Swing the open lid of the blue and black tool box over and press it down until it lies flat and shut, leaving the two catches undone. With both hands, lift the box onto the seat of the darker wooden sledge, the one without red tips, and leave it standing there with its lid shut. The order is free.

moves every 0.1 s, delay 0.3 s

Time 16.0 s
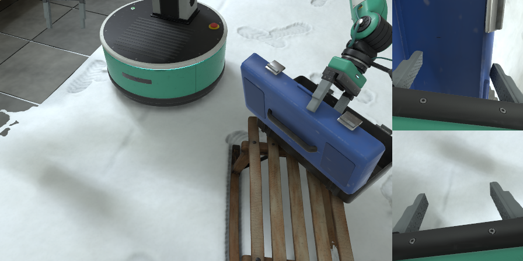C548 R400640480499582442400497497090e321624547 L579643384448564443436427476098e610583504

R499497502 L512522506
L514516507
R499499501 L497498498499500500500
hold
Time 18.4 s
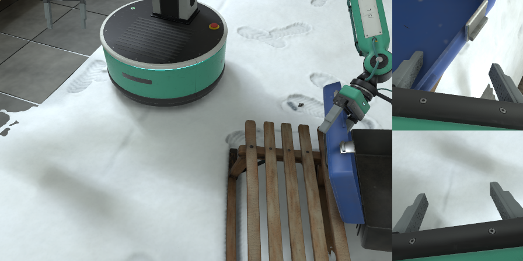C548 R401640479499582442400497497090e321624546 L589666388446564445437426476096e609588502

L497495505496505504500
L499495506494507506478
L499498507492509507500
L500497506491510508476
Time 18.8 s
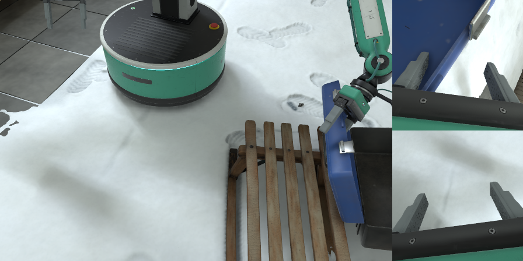C548 R401640479499582442400497497090e321624546 L589666389442561445438424481075e609589501

L499501507491511509500
L498500504490511509464
L498504504491510507500
L494507502492510508500
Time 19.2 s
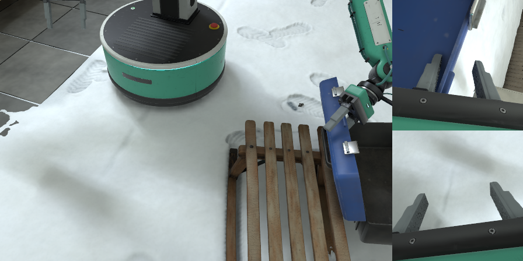C548 R401640479499582442400497497090e321624546 L591666392429547448445416499032e607595498

L497506501494506505500
L494506502496504504500
L493507502497504504500
hold
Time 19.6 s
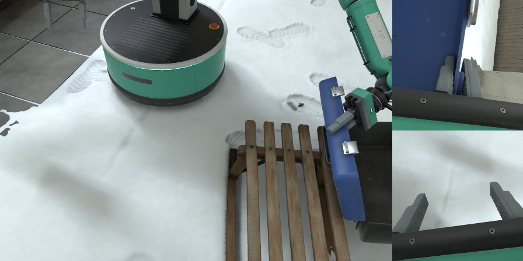C548 R401640479499582442400497497090e321624546 L592666392420536453453413514012e604603494

hold
L492508503
hold
hold
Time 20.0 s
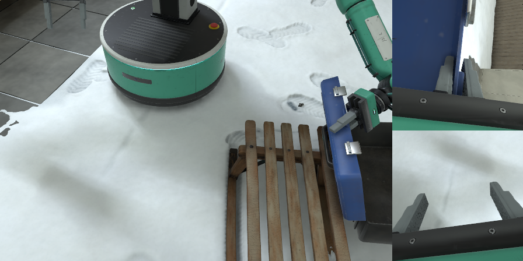C548 R401640479499582442400497497090e321624546 L593666392419535453453413515013e603604493

R500500500
R500502500e500503500 Le496511496
R500505500e500506500 L492507503e497512497
R500508500e500509500 Le499513499
R500511501e500512500 Le499514499
R500514501e500515500 Le500515500
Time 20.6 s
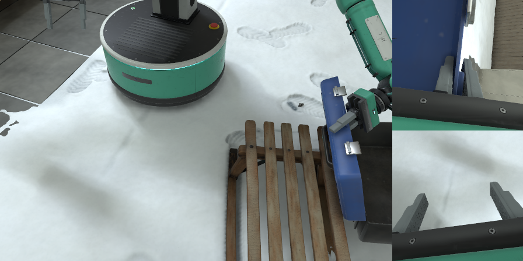C548 R401641479499582442400497497090e321626546 L593666392419535453453413515013e604604493

R501515500e500516500 Le500516501
R501517500e500517500 L493506503e500516501
R500519500e500519500 Le501516501
R500520500e500521500 Le501518501
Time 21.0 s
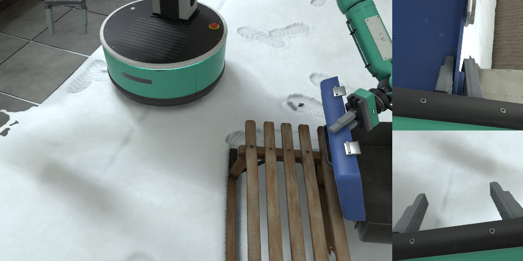C548 R401647479499582442400497497090e321632546 L593666392419535453453413515013e605606495

R500520500e500521500 Le501518501
R500521500e500521501 Le501518501
R500521500e500521501 Le501518501
R500519501e500520500 Le501518501
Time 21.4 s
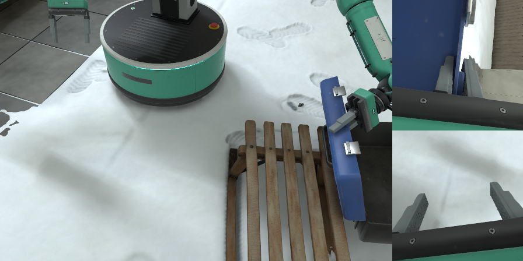C548 R401655479499582442400497497090e321640546 L593666392419535453453413515013e607609498

R500517501e500519499 L493507503e501519501
R500516500e500519498 Le500519501
R500514500e500516499 Le500517500
R500512500e500513500 Le499515498
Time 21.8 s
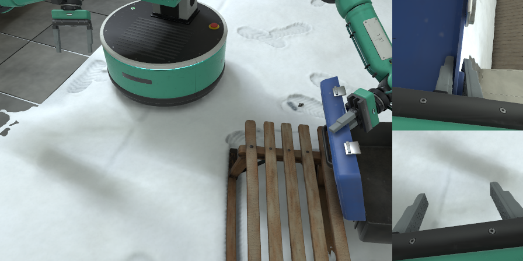C548 R401664479499582442400497497090e321649547 L592666392419536453453413515012e609614500

R500509500e500509500 Le499513497
R500506500e500507500
hold
hold
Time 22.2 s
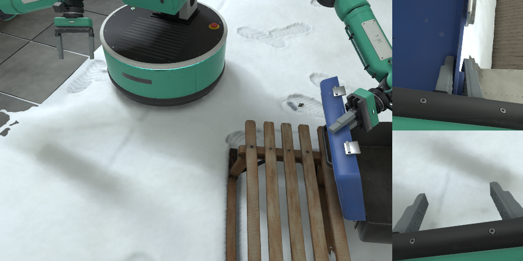C548 R401670479499582442400497497090e321655546 L592666392419535453453413515013e609617502

L493508502
hold
L493508502
hold
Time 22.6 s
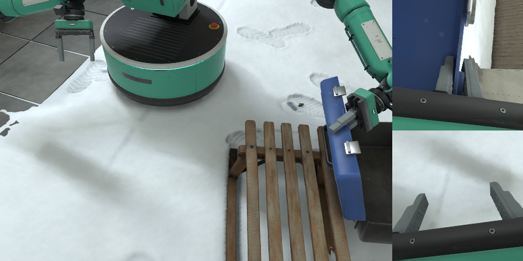C548 R401671479499582442400497497090e321656546 L593666392419535453453413515013e609618502

L497508503498503505500
L502507503500503507500
L508508504501502509500
R501500500 L513509506502501510500
L518510509503500512500
L520512510504499512500
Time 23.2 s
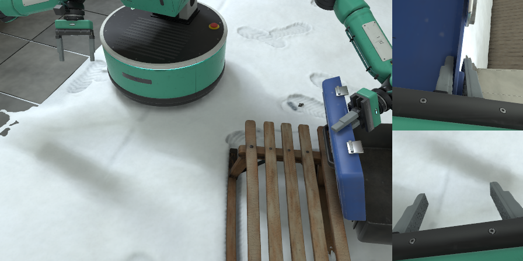C548 R401671479499582442400497497090e321656546 L595665392417531453458410513012e609620501

R500500500 L521514511505497511500
L520514512505497510500
L520515513505496509500
L519517514506495508500
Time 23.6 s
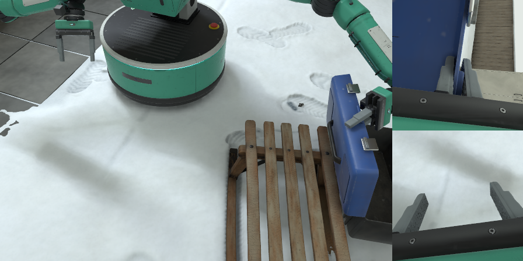C548 R401671479499582442400497497090e321656546 L605664396415521453472404507011e607624498

L517520516506494507500
L515522517507494506500
L512526519507494505500
R501500500 L509530520507494503500
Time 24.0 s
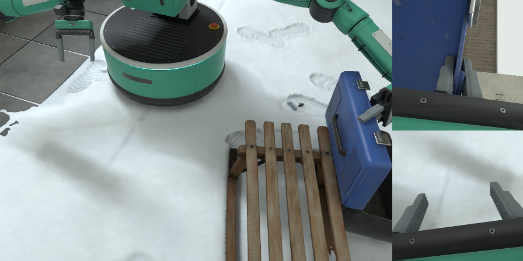C548 R401671479499582442400497497090e321656546 L615664402415512449484401505013e607628497

L504534520506496501500
L500536517505496501500
L503520514
L504493513499497502500
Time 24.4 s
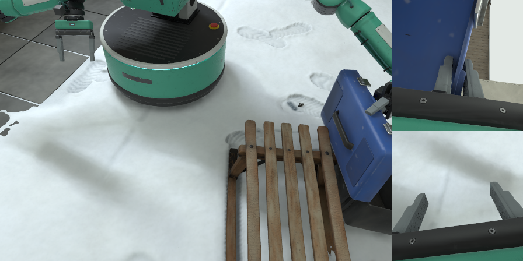C548 R401672479499582442400497497090e321656546 L621671410418512444486401499014e609624501

R499500501 L501504514502499500500
L503507513503499499500
R499500501 L504506512501498498500
L502507512501498497500
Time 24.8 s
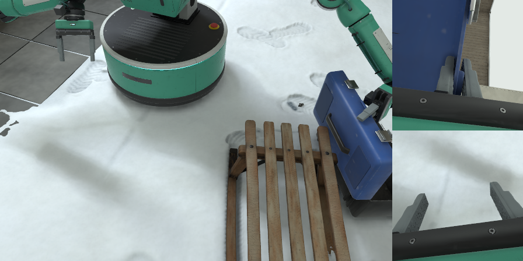C548 R401671479499582442400497497090e321656546 L622679415421512440487401497011e609621503

L501507512501498496500
L500508511502497495500
L500512511502497493500
R501500500 L499516511502497493500
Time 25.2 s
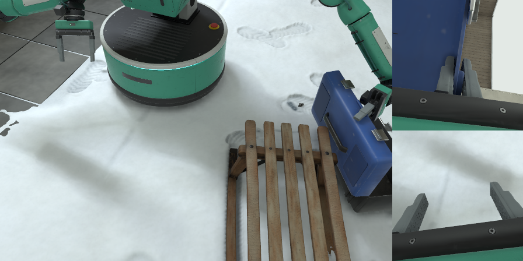C548 R401671479499582442400497497090e321656547 L623683420423514438484401498011e610618503

R501500500 L499517509503498494500
L498519510503498494500
L499520509
L501518510
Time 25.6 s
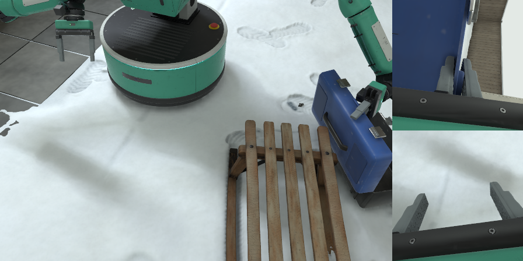C548 R401671479499582442400497497090e321656546 L623685422427522435475403496011e610613505

hold
hold
L501517507
L500518507502499501529
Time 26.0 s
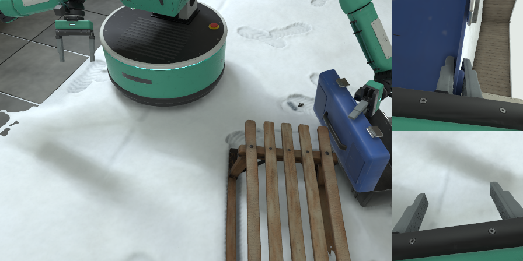C548 R401672479500582442400497497090e321656546 L622686423429525435470405496011e610610505

R500499500 L498515503501499501500
L497509500500501502500
L501493500
L507492505
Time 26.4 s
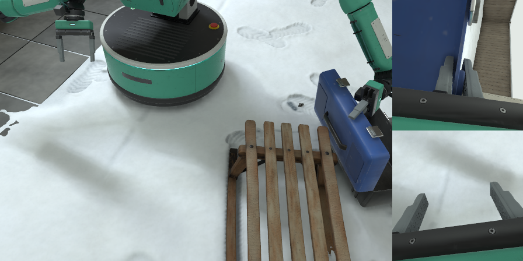C548 R401672479499582442400497496090e321656546 L622689424429526435470405494038e610612505

R499499501 L516493513
L525493520
L535492527
L542493533500499500500
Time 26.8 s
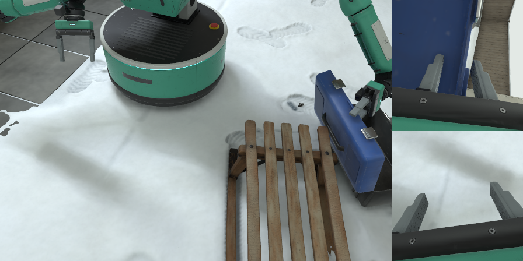C548 R401671479499582442400497497090e321656546 L626687426428524435472404495040e611612505

L547497537504495498500
L549502540510491496500
L545509540515487494500
L540517541520484492520
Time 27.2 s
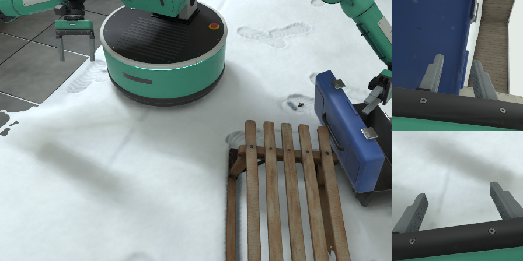C548 R401671479499582442400497497090e321656546 L643685439430527434471405492040e611617505

L530524538522481491500
L519529534523480491500
L507534531524480491500
L498536528524481490500
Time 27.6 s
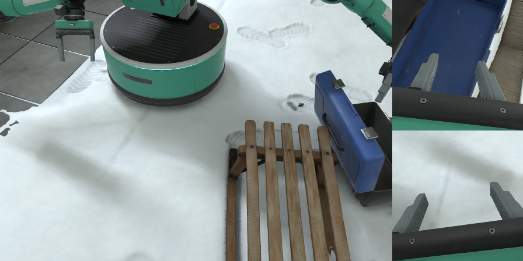C548 R401671479499582442400497497090e321656546 L660691456449551431466414461060e610612505

L492537524524481490500
L488537522524481491500
L485536521524482491500
L484535521524482490500
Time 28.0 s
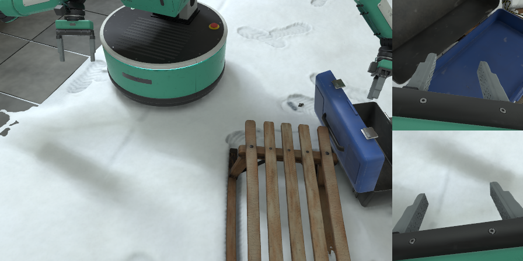C548 R401671479499582442400497497090e321656546 L661706467478579443473438426060e607597503

L486532520524481490500
L489529520523481491500
L494524519520483492500
L499520518517486493500
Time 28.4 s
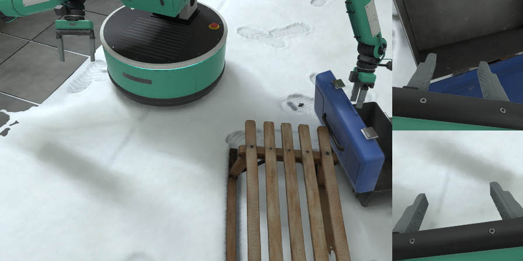C548 R401671479499582442400497497090e321656546 L654722476502596470491471405060e603591498

L504516514511491495500e493516482
L507513510e503515498
L506508507501499500500e505510504
L503502503
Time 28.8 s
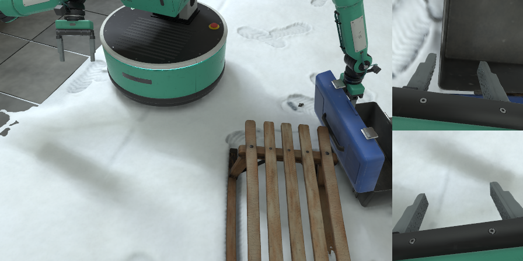C548 R401671479499582443400497497090e321656546 L654731483516599496509495401060e599596488

hold
hold
hold
hold
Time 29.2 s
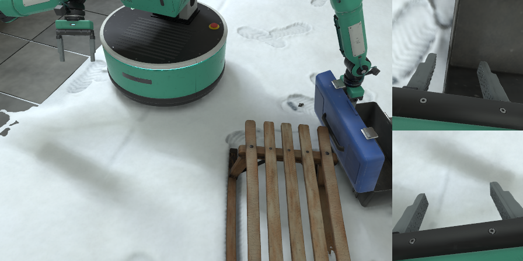C548 R401671479499582442400497497090e321656546 L655733485516599497510496401060e600598489

L503498505500500499500
L506499509500499499500
L506510508500499499500
L504523504500499499500
L502529502
L500528501499500499460
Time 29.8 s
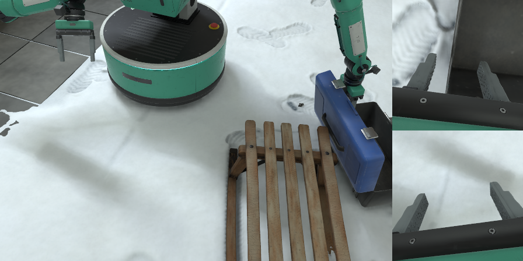C548 R401671479499582442400497497090e321656546 L657734487517599497510496401060e601600491

L500523500499500499460
L500516500500500500460
L500507500500500500461
hold
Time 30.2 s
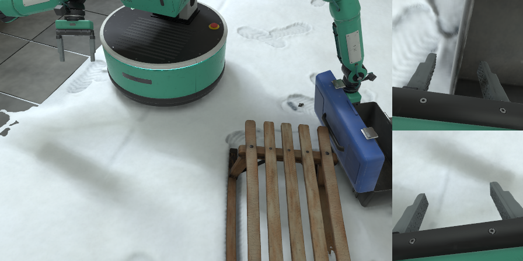C548 R401671479499582442400497497090e321656546 L657746488518598497511495401050e605610494

hold
hold
hold
hold
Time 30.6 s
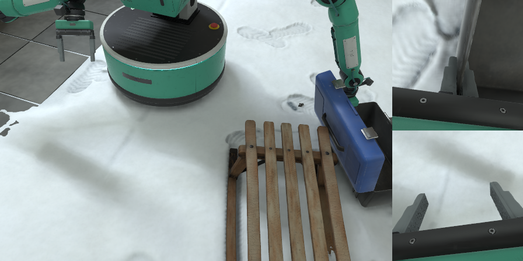C548 R401671479499582442400497497090e321656546 L658749488518598497511495401004e605612495

hold
Le502501503
Le503499506
Le504499508
hold
Le503499507
